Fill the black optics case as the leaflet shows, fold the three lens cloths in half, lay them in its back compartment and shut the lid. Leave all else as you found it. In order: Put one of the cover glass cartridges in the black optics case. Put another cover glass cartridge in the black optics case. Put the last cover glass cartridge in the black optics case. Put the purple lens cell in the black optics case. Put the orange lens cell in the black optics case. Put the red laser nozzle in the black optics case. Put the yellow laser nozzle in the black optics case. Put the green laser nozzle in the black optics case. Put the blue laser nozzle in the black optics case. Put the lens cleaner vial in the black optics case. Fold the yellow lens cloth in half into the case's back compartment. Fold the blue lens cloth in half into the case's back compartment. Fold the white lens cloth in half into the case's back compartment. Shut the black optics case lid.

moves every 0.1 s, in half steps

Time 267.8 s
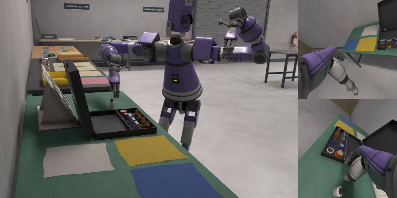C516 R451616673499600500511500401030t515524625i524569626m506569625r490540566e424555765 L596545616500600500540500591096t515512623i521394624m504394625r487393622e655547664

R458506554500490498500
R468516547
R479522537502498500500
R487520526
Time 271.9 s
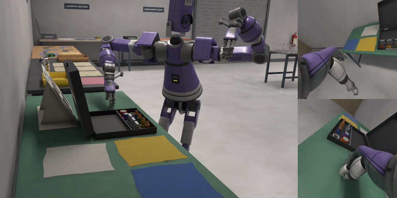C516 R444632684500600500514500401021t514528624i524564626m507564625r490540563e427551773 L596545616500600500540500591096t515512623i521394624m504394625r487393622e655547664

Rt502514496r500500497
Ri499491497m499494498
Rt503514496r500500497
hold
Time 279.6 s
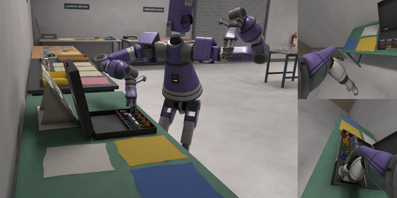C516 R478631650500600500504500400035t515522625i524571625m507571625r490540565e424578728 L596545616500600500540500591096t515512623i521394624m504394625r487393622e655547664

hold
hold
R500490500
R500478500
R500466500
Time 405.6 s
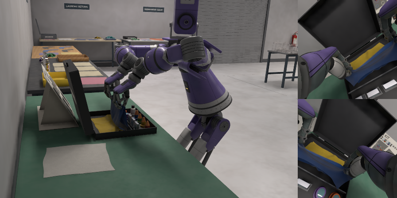C516 R451609631500600500406500465000t515541623i523553625m506552624r490543556e456556714 L466609590500600500594500534000t514463624i525452625m506448624r490457556e543533551

R488524496 L486522495
R488524496 L486524495
R486522495500500502500 L486524495498498502500
R484520493498500504500 L486522495
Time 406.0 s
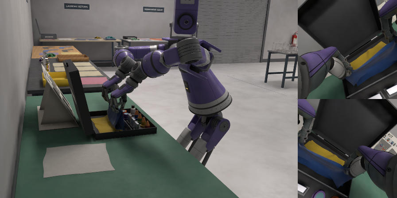C516 R448613630499600500406499465000t515541623i523553625m506552624r490543556e456559714 L463614589500600500594501535000t514463624i525452625m506448624r490457556e540535552

R482520493 L484518495498500504500
R484518495498500502500 L484516495
R486514495498500504500 L486514495500500504500e492516500
R490510496 L490510494e498512498
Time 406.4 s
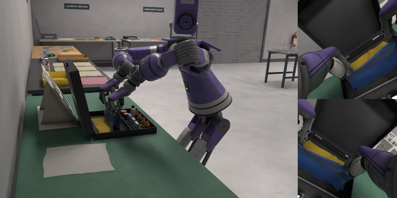C516 R445617629497600499406497465000t515541623i523553625m506552624r490543556e456562713 L460617588497600499594503535000t514463624i525452625m506448624r490457556e538538552

R494508496e500498496 L492506496500500502500e498510500
hold
R498500500 L498500500
hold
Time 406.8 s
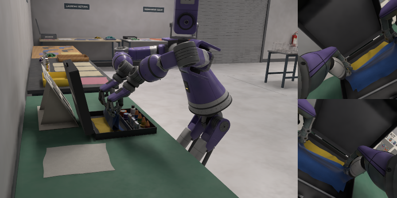C516 R444618629497600499406497465000t515541623i523553625m506552624r490543556e456561713 L459618588497600499594503535000t514463624i525452625m506448624r490457556e537539552

hold
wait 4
R496502498 L498504498
R492506498500500502500 L494508496498500502500
R488512496 L488514496
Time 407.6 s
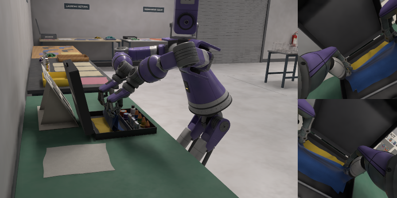C516 R443619628496600499406496465000t515541623i523553625m506552624r490543556e456562713 L458619587496600498594504535000t514463624i525452625m506448624r490457556e537539552

R484518495498500502500 L484518495498500504500
R480522493498500504500 L480522493
R476524493498502504500 L476524491498500504500
R476526491498500504500 L476526491498500504500
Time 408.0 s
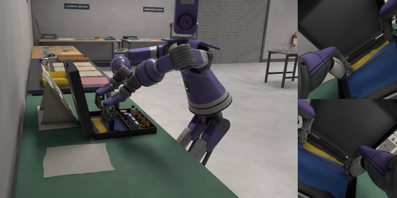C516 R438623627494600498406493466000t515541623i523553625m506552624r490543556e457564712 L454624585494600497593507535000t514463624i525452625m506448624r490457556e533542554

R476528491 L476526491498500504500
R476526491498500504500 L476528491
R478526493 L476528491500500502500
R482526495 L482526493
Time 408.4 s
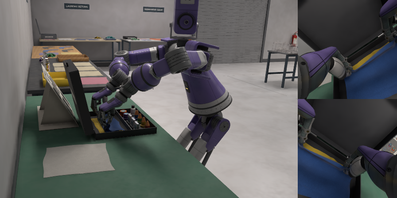C516 R433629625492600497407491465000t515541623i523553625m506552624r490543556e457568710 L448629583492600497593508535000t514463624i525452625m506448624r490457556e529546555

R486522495e502506492 L488522496
R490518496 L492518498
R494512498 L494514498
R498508500 L496506498
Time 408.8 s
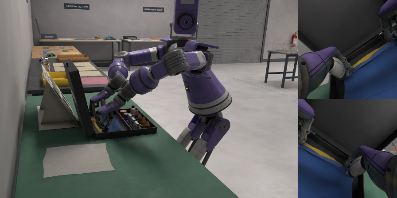C516 R431633624492600497407491465000t515541623i523553625m506552624r490543556e458569709 L447633583492600497593508535000t514463624i525452625m506448624r490457556e527548556

L498502498498500502500
hold
L500500500500500500500
L500500500
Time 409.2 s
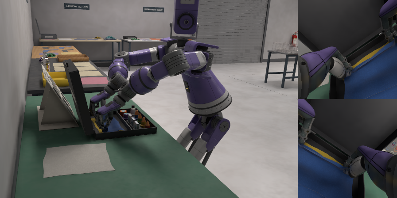C516 R431633624492600497407491465000t515541623i523553625m506552624r490543556e458570709 L446633583491600497593509535000t514463624i525452625m506448624r490457556e527548556

hold
hold
R500504500502500496500 L500504500502500496500
R498508498504500492500 L500508498504500490500
R498510498506500488500 L498510498506500488500
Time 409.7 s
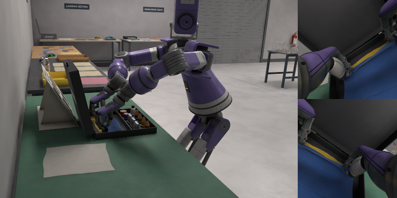C516 R431633624495600498406494465000t515541623i523553625m506552624r490543556e458570708 L447634583495600498594506535000t514463624i525452625m506448624r490457556e526548557

R498510500504500490500 L498506500506500490500
R498508500502500494500 L500502500502500494500
R500502500
hold
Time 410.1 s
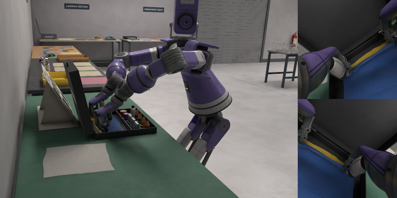C516 R431635624500600500406500465000t515541623i523553625m506552624r490543556e458570707 L447634583500600500594500535000t514462624i525452625m506448624r490457556e525546558

hold
L500502500
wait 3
R498500500t501505498i499499499m500500499r500500502 L500502498t502493497i498502499m500499500r500501502
Rt500494500i500508500m501509500r500498506 Lt501503499i500490501m501491501r500503506
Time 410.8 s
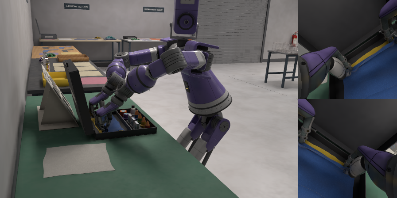C516 R431635624500600500406500465000t515541623i523553625m506553624r490543557e458570707 L447634583500600500594500535000t514462623i524451625m506447624r490457557e525547558

R498500500t500487501i500514500m501514501r500497507 L498502498t501510501i500484501m501486502r500502506
R496500498t499485501i501514500m501514501r500498508 L496500498500502498500t501513502i501481501m501487502r500501506
R496500498i501509501m500508501 L494500500i499487500r500501505
R496500498500500498500 Lt500504500m500497500
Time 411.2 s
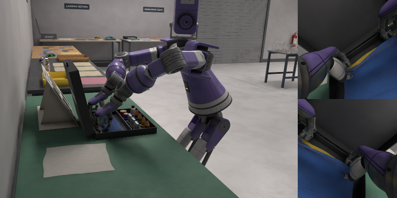C516 R431635624500600500406500465026t515527624i524568625m506567625r490540566e458570707 L446635583501600500594499534026t515474625i524433626m507433626r490460565e524546558

Rt500499500 L498500500i499499499
R498502500i500499500 L498500498r500500501
R498502500 L498500498
Rm500502500
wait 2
R500494500m500503501 L500492500
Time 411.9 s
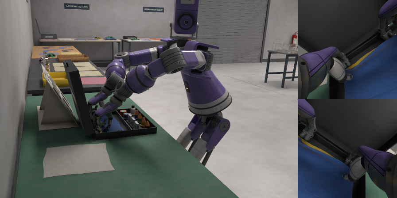C516 R430635624500600500406500465025t515526624i524567626m506566625r490540566e458570707 L446635582501600500594500534026t515474624i524433625m507433625r490460566e524546558

R502484502502500500500 L502482502502498500500
R506472502m500503501 L506472504
R512464504m500500501 L510466506500498502500
R518456507m500499500 L518458505
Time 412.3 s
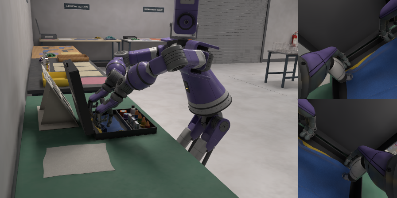C516 R432629624500600501406500465027t515526624i524567626m506569626r490540566e457567708 L447629583500600500594500535026t515474624i524433625m507432625r490460566e526543557

R524452507 L524452507500500500500
R534456507m500499499 L534454509
R540460507e496476506 L540462507
R538470505e496478504 L538470505
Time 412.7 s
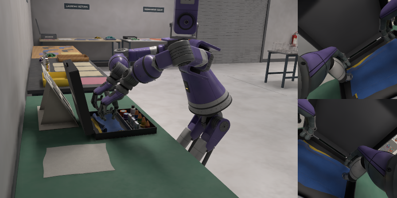C516 R438620626500600500406500465026t515526624i524567626m506567625r490540566e457563710 L454620585499600500594500535026t515474624i524433625m507432625r490460566e533538555

R534474503 L534474503
R526482503 L526482503
R518486501 L518488501
L508494502
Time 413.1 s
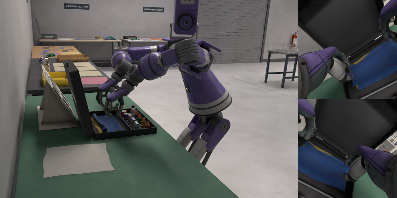C516 R444616627500600501406500465026t515526624i524567626m506567625r490540566e456560710 L460616585499600500594500535026t515474624i524433625m507432625r490460566e538536553

hold
R500500500
hold
hold
hold
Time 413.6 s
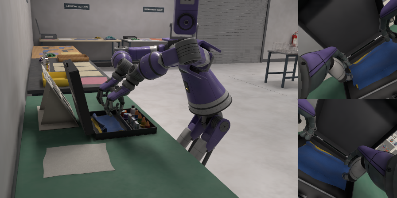C516 R445615627500600501406500465026t515526624i524567626m506567625r490540566e456560710 L460615585500600500594500535026t515474624i524433625m507432625r490460566e539536552

R514500494500502500500t500494500i500506499m500506500 L514500496500504500500t500506500i500494500m500494500
R526500487500504500500t500488500i500512499m500512500 L526500491500506500500t500512500i500488500m500489500
R533500485500506500500t500488500i500512500m500512500 L534500489500506500500t500512500i500488500m500488500
R534500487498506500500 L532500489500506500500
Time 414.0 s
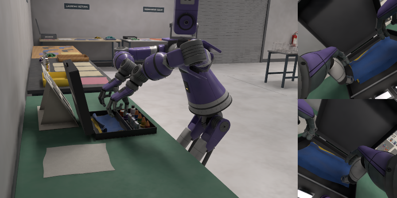C516 R450615624500600500405500468048t515515624i524579625m506579625r490540566e457561707 L465615584500600500595500532048t515484624i524421625m507421625r490460566e544536550

R534500487498506500500 L530500489498508500500
R530500487500506500500 L528500491500506500500
R520500491 L518500495
R508500498500502500500
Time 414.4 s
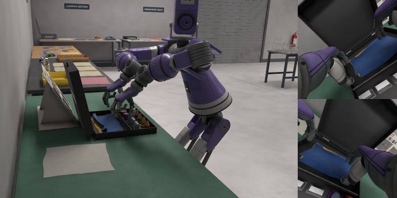C516 R455615622500600500404500471052t515513624i524580625m506580625r490540566e457562702 L470615582499600500596501528052t515486624i524420625m507419625r490460566e551538548

hold
L500500500
hold
B500502500
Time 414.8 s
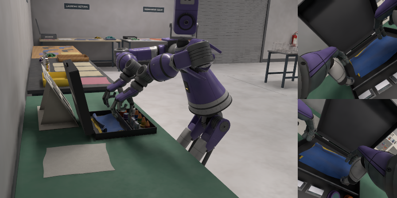C516 R455615622500600500404500472052t515513624i524580625m506580625r490540566e457562702 L470615582500600500596500529052t515486624i524420625m507419625r490460566e551538548

B501506500
B503510500
B504515500
B505519500
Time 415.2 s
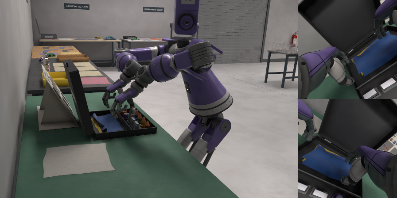C516 R455615617500600500404500472052t515513624i524580625m506580625r490540566e458562698 L470615577500600500596500529052t515486624i524420625m507419625r490460566e551538544

R500500498 B505523500
B506526500
B507529500
B508531501
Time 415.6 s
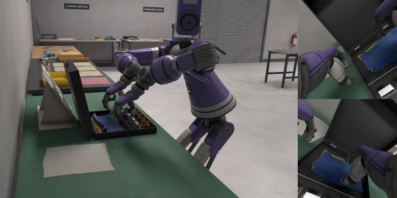C516 R457615606500600500404500472052t515513624i524580625m506580625r490540566e459562687 L472615565500600500596500529052t515486624i524420625m507419625r490460566e552538533

B508534501
B508536500
B509538500
B509538500
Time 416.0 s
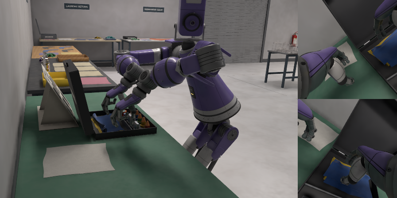C516 R459615589500600500404500472052t515513624i524580625m506580625r490540566e461562672 L474615549500600500596500529052t515486624i524420625m507419625r490460566e554538518

B509539500
B509539500
B509539500
B509538501
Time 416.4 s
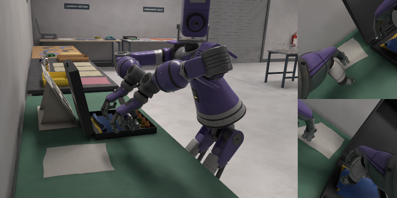C516 R461615572500600500404500472052t515513624i524580625m506580625r490540566e463562655 L476615532500600500596500529052t515486624i524420625m507419625r490460566e557538501

B509536501
B508533500
B507531500
B506527500
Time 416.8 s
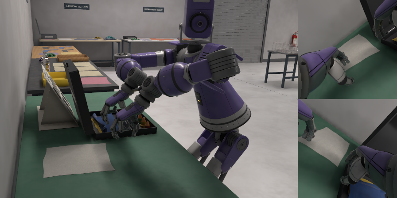C516 R463615558500600500404500471052t515513624i524580625m506580625r490540566e465562640 L478615518500600500596500529052t515486624i524420625m507419625r490460566e559538486

B506525500
B505521500
B504517500
B503513500
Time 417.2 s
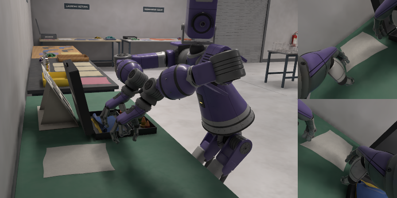C516 R464615549500600500404500472052t515513624i524580625m506580625r490540566e466562630 L479615509500600500596500529052t515486624i524420625m507419625r490460566e560538476

B502509500
B501505500
hold
hold
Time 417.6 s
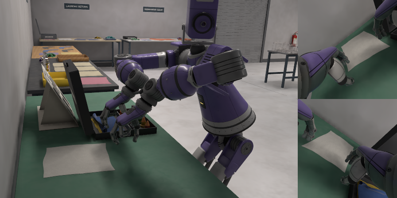C516 R464615547500600500404500472052t515513624i524580625m506580625r490540566e466562627 L479615507500600500596500529052t515486624i524420625m507419625r490460566e560538474

hold
hold
hold
R494502498t500503500i500497500m500497500 L494502498t500497500i500503500m500503500
R486504497t500505500i499498500m500498500 L486504495t500495500i500502500m500502500
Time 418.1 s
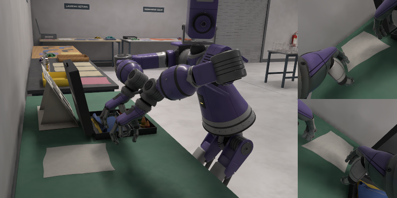C516 R463616547500600500404500471049t515515624i524579625m506579625r490540566e466562627 L478616507500600500596500529049t515485624i524421625m507421625r490460566e560537474

R476508493t501509500i499496500m500496500r500500498 L474508491t501491499i500504500m500504499r500500498
R470510489t500501500i500499500m500499500r500501500 L466510489t500499500i500501500m500501500r501500500
R461512485m500499500r500500501 L458512488i500501500m500501500r501500500
R455514486500500502500r500500501 L453512484r500500501
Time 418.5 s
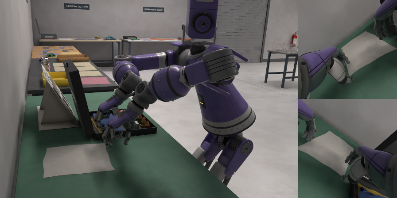C516 R456618545500600500404500472044t515518624i524577626m506577625r490540566e466563627 L471618504500600500596500529044t515482624i524423625m507423625r491460566e554537475

R453514486 L451514484500502502500
R453514484498500502500e502502490 L449514482
R453514482e502500488 L449514482
R453514484 L449514484498500502500
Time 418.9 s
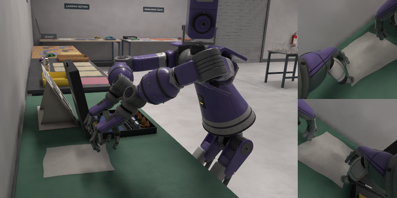C516 R446621541499600500404499472045t515517624i524577626m506577625r490540566e467564625 L460621501499600500596500528045t515483624i524423625m507423625r490460566e546538478

R451516486500500502500 L449514484
R453516486 L449514484
R453518486 L449516484
R453520486498502502500 L451520484
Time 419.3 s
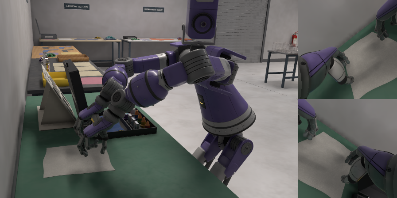C516 R436625538499600500404499472045t515517624i524577626m506577625r490540566e468566621 L449624497499600500596501528045t515483624i524423625m507423625r490460566e537540482

R456522488 L453522486
R458524490 L454526488
R460528489e509508478 L456528490
R462530491 L458530490e469532521
